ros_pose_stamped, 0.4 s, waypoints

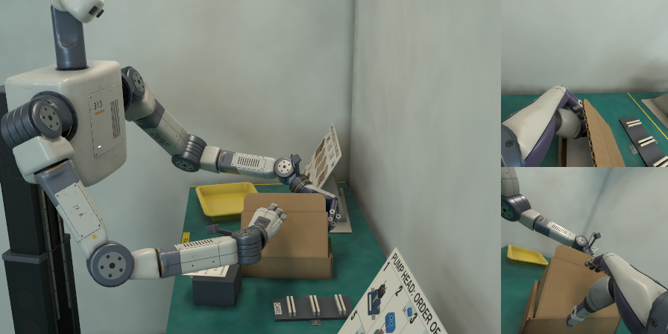R 485 155 146, -11 74 -67, 23 67 70, 96, tips 15 -13 123, 21 106 124, 4 106 125, -13 107 122, -28 104 102. L 642 286 125, 21 -77 -60, -96 -28 3, 0, tips 16 -39 124, 21 -50 126, 5 -52 125, -13 -53 121, -28 -49 109. Base. Camera 859 -1380 846, -24 92 -31, 97 25 -2
right_pose: {position: {x: 0.4846, y: 0.1553, z: 0.1463}, orientation: {x: -0.083, y: -0.909, z: -0.396, w: 0.097}}
right_gripper: {position: 0.0960}
right_thumb: {thumb_x: 0.0148, thumb_y: -0.0125, thumb_z: 0.1227}
right_index: {index_x: 0.0211, index_y: 0.1057, index_z: 0.1242}
right_middle: {middle_x: 0.0040, middle_y: 0.1064, middle_z: 0.1253}
right_ring: {ring_x: -0.0125, ring_y: 0.1067, ring_z: 0.1216}
right_little: {little_x: -0.0281, little_y: 0.1044, little_z: 0.1022}
left_pose: {position: {x: 0.6424, y: 0.2857, z: 0.1251}, orientation: {x: 0.721, y: -0.531, z: 0.348, w: 0.277}}
left_gripper: {position: 0.0000}
left_thumb: {thumb_x: 0.0160, thumb_y: -0.0389, thumb_z: 0.1237}
left_index: {index_x: 0.0212, index_y: -0.0504, index_z: 0.1256}
left_middle: {middle_x: 0.0047, middle_y: -0.0520, middle_z: 0.1248}
left_ring: {ring_x: -0.0126, ring_y: -0.0531, ring_z: 0.1207}
left_little: {little_x: -0.0277, little_y: -0.0488, little_z: 0.1087}
base: {forward: 0.0000, left: 0.0000, turn_left: 0.000}

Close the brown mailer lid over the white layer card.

right_pose: {position: {x: 0.5050, y: 0.1683, z: 0.1057}, orientation: {x: -0.116, y: -0.880, z: -0.439, w: 0.136}}
right_thumb: {thumb_x: 0.0146, thumb_y: -0.0121, thumb_z: 0.1232}
right_index: {index_x: 0.0211, index_y: 0.1056, index_z: 0.1243}
right_middle: {middle_x: 0.0039, middle_y: 0.1063, middle_z: 0.1253}
right_ring: {ring_x: -0.0126, ring_y: 0.1067, ring_z: 0.1216}
left_pose: {position: {x: 0.6413, y: 0.2851, z: 0.1218}, orientation: {x: 0.721, y: -0.532, z: 0.346, w: 0.279}}
left_thumb: {thumb_x: 0.0175, thumb_y: -0.0640, thumb_z: 0.1125}
left_index: {index_x: 0.0185, index_y: -0.0278, index_z: 0.1137}
left_middle: {middle_x: 0.0049, middle_y: -0.0461, middle_z: 0.1215}
left_ring: {ring_x: -0.0125, ring_y: -0.0523, ring_z: 0.1204}
left_little: {little_x: -0.0276, little_y: -0.0493, little_z: 0.1092}
